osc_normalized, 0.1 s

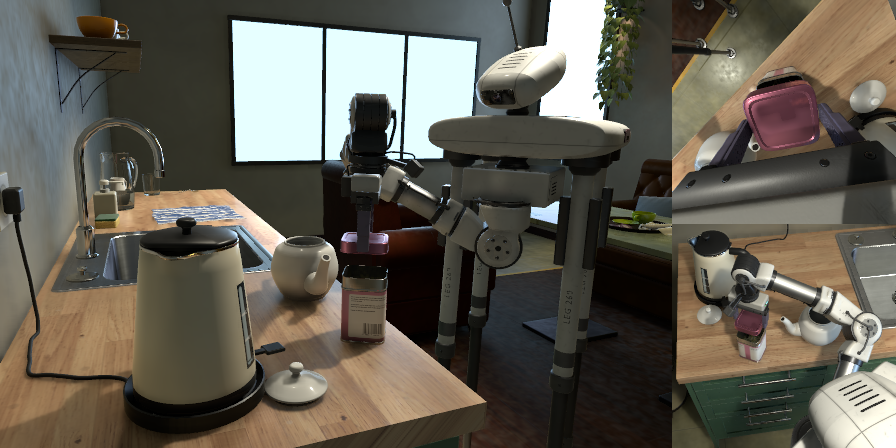R 653 -126 188, 1 -1 -100, 89 45 0, 89. Camera 1408 317 400, -81 -55 -21, -56 83 2

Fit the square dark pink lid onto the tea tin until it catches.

[-0.004, 0.005, -0.006, 0.000, 0.000, -0.015, -0.43]
